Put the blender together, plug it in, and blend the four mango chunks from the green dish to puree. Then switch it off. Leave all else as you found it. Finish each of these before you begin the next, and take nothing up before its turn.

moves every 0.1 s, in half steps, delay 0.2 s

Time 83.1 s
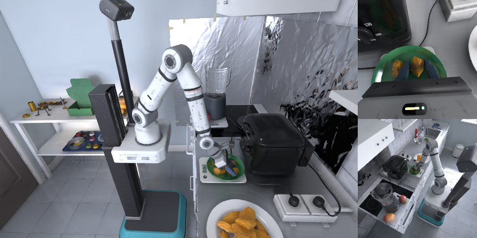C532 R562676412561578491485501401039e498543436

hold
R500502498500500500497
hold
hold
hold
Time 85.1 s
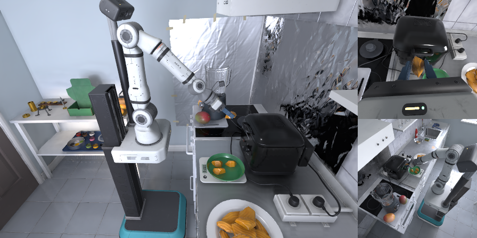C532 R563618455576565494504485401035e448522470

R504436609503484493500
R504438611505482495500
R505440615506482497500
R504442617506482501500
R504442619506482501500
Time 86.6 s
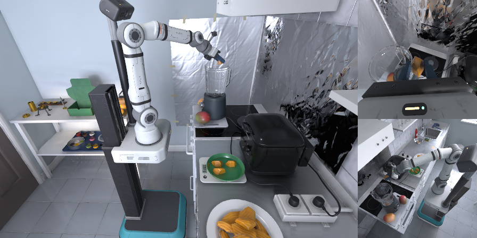C532 R564575546570563533545497411035e448522470

R501548593498490511500
R499584557494494511500
R500592524495498509500
R501574506498500502516
R500544498500500500500
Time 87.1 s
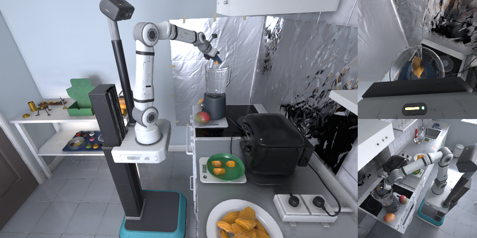C532 R564586570561570537552500415035e462524483

hold
hold
hold
hold
hold
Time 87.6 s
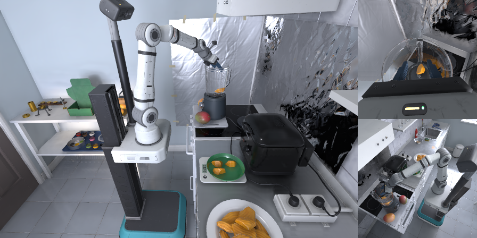C532 R564594570560571537552500414051e465525485

R500464500
R499428496
R497408472505502493500
R499414443506504487500
R497446407504508485500
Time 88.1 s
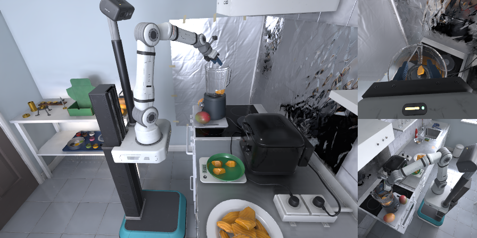C532 R564584569561570537552501414051e463524484

R495484383500510488500
R495516373498512490500
R497530373496512490500
R495540373492514491500
R495544375493514493500
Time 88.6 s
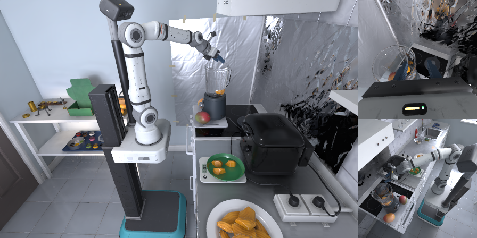C532 R563577542571562533545497411051e449522470

R495548377493514493500
R495552377493514495500
R494556379491514495500
R494558379491516497500
R496560381492516499500
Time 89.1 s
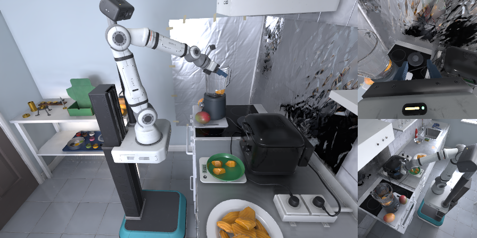C532 R562589510578559521534489406051e435524464

R496562381494516499500
R496566381494516501500
R494568381495518505500
R495570383497518509500
R493572386500516510500
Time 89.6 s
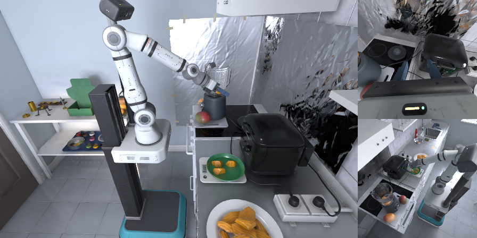C532 R560606479581559507521483404051e432524468

R493576386502516512500
R493578388502516512500
R492582394504518513500
R493586398506518513500
R494592402511516514500
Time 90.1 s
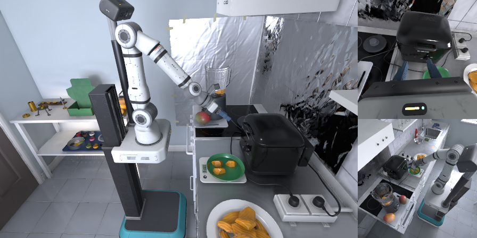C532 R558626451575566497508486401051e446523471

R493598408513514516500
R493604424513512516500
R494606442513508516500
R497594468510504512500
R498572486
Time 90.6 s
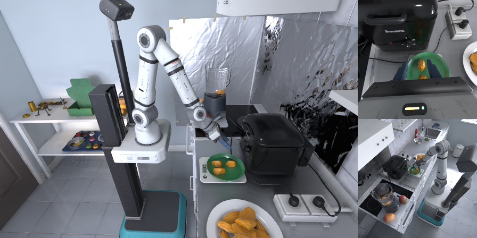C532 R556651428565576496497497400051e472526457

R498540498
hold
hold
hold
hold
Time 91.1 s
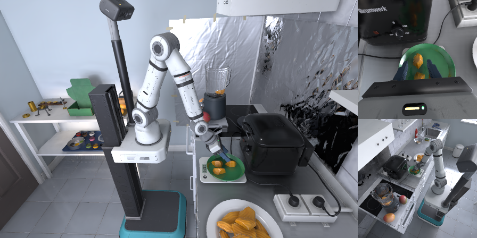C532 R555664425562578498496500400051e486533447

R512530500500496502497
R526558498500494502496
R534566496500494500500
R528550499
R514526502
hold
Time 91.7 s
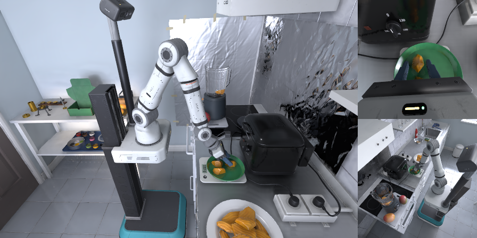C532 R560673425561579500499500400047e496539442

hold
R500502500500500502497
hold
hold
R500502498500500500497
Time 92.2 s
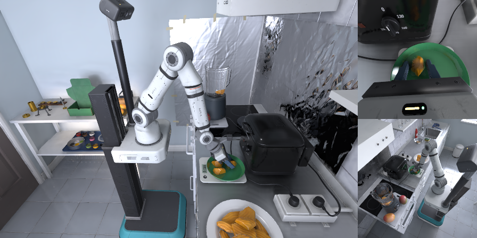C532 R562676425562579500500501400047e499541440

hold
R500502498498500500497
hold
R500502500500500500497
hold
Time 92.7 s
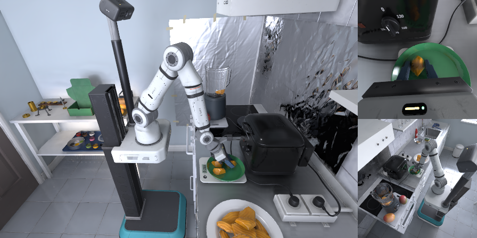C532 R562676425562579500500501400038e499541440

hold
hold
hold
R500468498
R500430500498502500500
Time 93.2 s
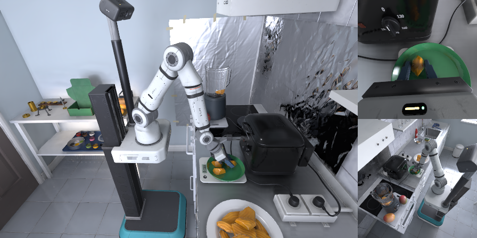C532 R562676425562578501500501400036e499541440

R500398514493500495500
R500386535490496489500
R503386554488494488500
R504394570488492488500
R502402583490490488500
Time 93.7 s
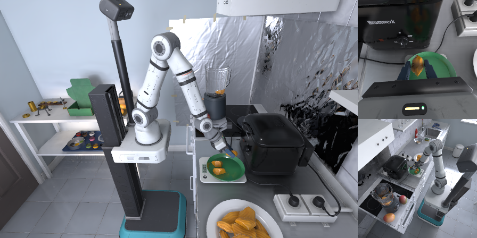C532 R562658428565576498501497400036e484531451

R503408589490488488500
R503412593492486489500
R504416599494486489500
R503420601496486490500
R503422603498484490500
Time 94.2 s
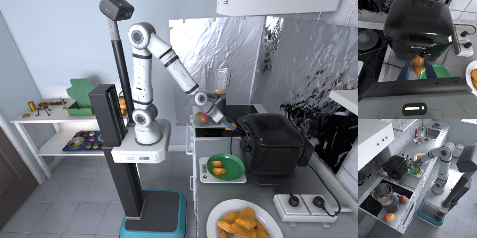C532 R563632449573569497509486401036e459523468

R503424605501484492500
R504428607503486491500
R503434605503486493500
R503438601504486497500
R503440603506486499500
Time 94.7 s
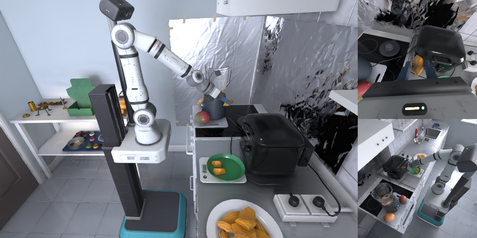C532 R563611476578562505520483403036e440523470

R502440609508486501500
R501440615508486501500
R502440617508486501500
R502442617507486503500
R502444619507486505500
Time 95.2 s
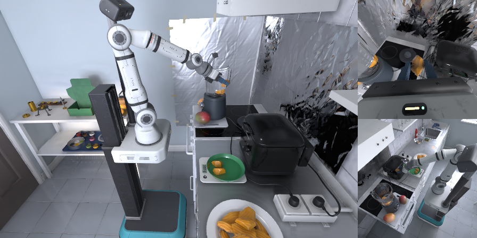C532 R564595504578561517530487406036e436523466

R500448622507486505500
R500452622507486507500
R500458622507486507500
R503464623507488507500
R501476626505488507500
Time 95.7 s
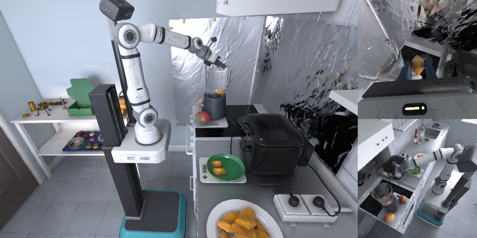C532 R564581535572563529542494409036e445523468

R501492626503486508500
R501532601500490510500
R501574567496494513500
R499590533495498509500
R500578510497498505516
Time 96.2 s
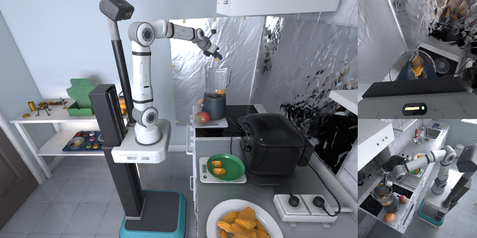C532 R564578566564567538551500414036e459523480

R498548500
R500520498
hold
hold
hold
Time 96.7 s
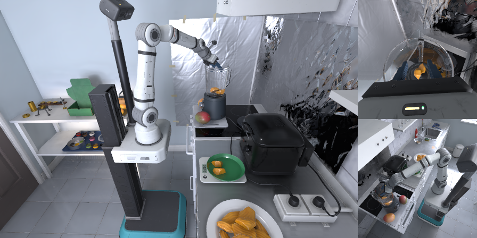C532 R564594570560571537552500415052e465525486

R500466498
R504432497502502498500
R524408486505504491500
R546410470508506485500
R552436434506510485500
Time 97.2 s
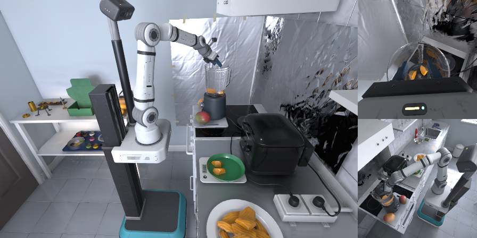C532 R564587570561570537552500415052e463524484

R540468398500512486500
R522498377496514487500
R511516374494512487500
R505530375490512489500
R501534376488510492500
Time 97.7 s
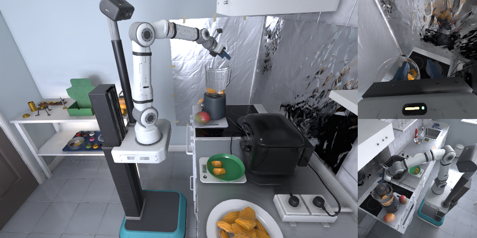C532 R574574551572561533544496410052e457523476

R495538377488510492500
R492542380490510491500
R490546382489510494500
R488548382489510496500
R486552383489508498500
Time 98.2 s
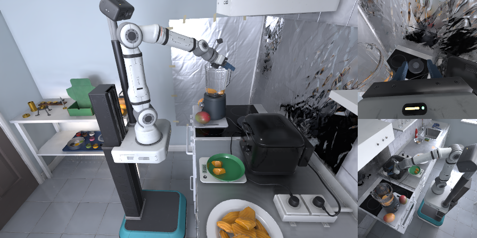C532 R574583518579557521536485408052e446523469

R484552383489508498500
R483552385489510498500
R481552390492510499500
R479556390492510503500
R477560388493510505500
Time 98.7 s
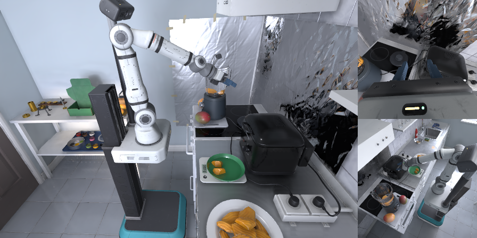C532 R570597488582556510528476407052e438523469

R475562389495512509500
R473562391499512508500
R472564393502512510500
R470568394502512512500
R468570396504514512500
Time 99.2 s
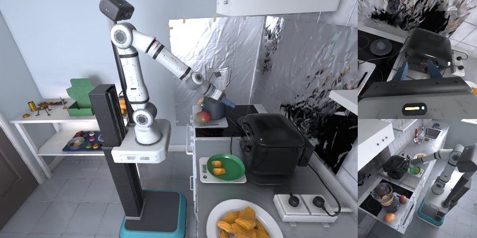C532 R563613460580560501521473406052e441523472

R467574400506514513500
R463576403508514513500
R460580407511514514500
R455584412514516514500
R452586421516516513500
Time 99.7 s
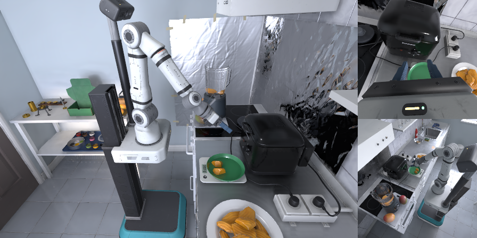C532 R554632433573568496513480403052e456523466

R446588434519514515500
R444590447519514515500
R458582469514510510500
R478568488507504505500
R491540497
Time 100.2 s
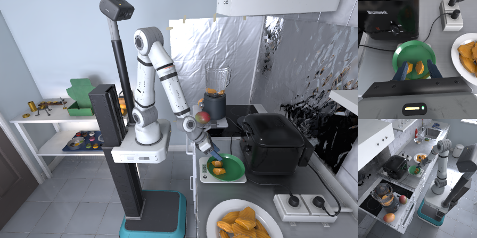C532 R541654414564577499502497400052e471528448

R498514500500502502500
hold
hold
R512530500500492500497
R522558498500484500496
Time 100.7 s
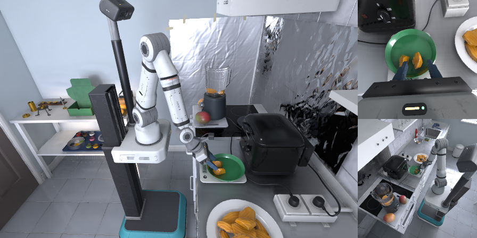C532 R538664413562579500499501400052e477531440

R528566497
R526550500500496500497
R515526504
hold
R500502500
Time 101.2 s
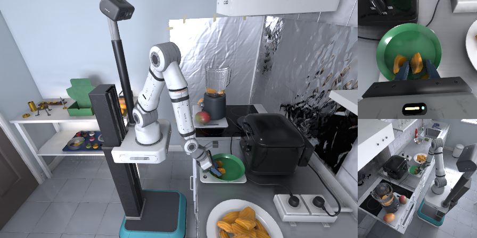C532 R543675413561579505506501400045e488540430

R500502500498500500497
R500502500498500500496
hold
R500502498500500500497
hold
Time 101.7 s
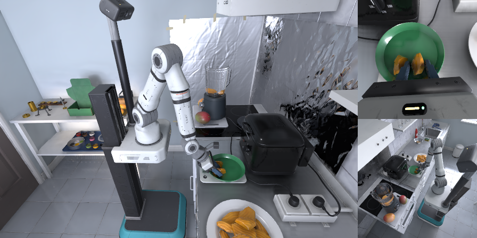C532 R544676413562579504506500400041e489540429

R500502498500500502497
hold
hold
hold
hold
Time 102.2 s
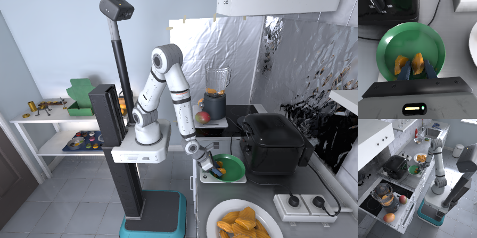C532 R544676413561579505506501400036e489540429

R500468498
R504434499498500498497
R522408512491496493496
R541402530484492490509
R553402548482490489497
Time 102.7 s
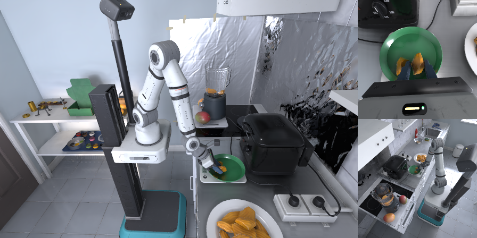C532 R544670413562579505506501400035e484536434

R551404564482488489496
R545410576484488489500
R540416582486488488497
R530432572490490489500
R515462540497494492497
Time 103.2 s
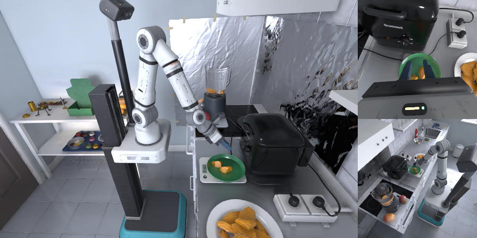C532 R556645426568573498515484402030e471526456

hold
R502502498500500500497
R502500500500500500500
R500498502500500500497
hold
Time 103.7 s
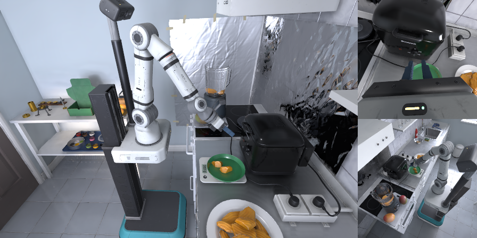C532 R560636435572570498518479404021e464524463

R500502498500500500497
hold
R500500500500500500497
hold
R500500500500500500497
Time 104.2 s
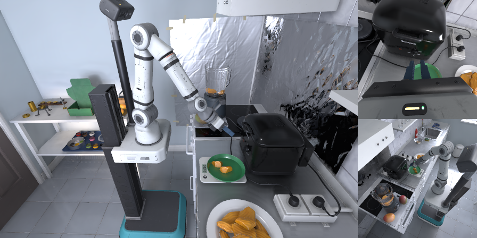C532 R560636435572569498518479404015e464524463

hold
R500500500500500500497
hold
R500500500500500500523
R489514484504500501500
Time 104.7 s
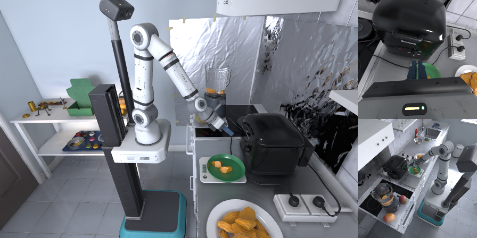C532 R560636435572569498518479404001e464524463

R475534460508498501540
R461552436512496502540
R452562421519494505535
R450572419521494505500
R451580425521496505500
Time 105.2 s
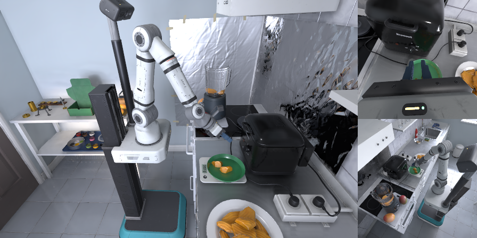C532 R556642428571570503519484403023e469525457

R467578447515498504500
R484570476507498503500
R497546496
R500520502
hold
